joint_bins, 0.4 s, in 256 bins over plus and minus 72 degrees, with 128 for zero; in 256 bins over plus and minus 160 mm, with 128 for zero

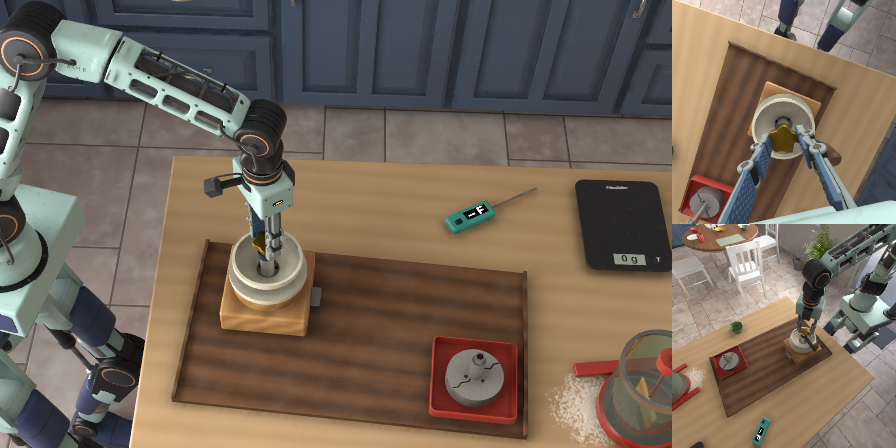R joints -46 21 -42 97 14 69 -46, 486 104 1116, -1 -1 -100, -72 69 0, 42. Torso joints 393. Camera 828 -855 2551, -13 57 -81, 97 25 2

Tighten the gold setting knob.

118 134 112 126 137 131 206 61 128
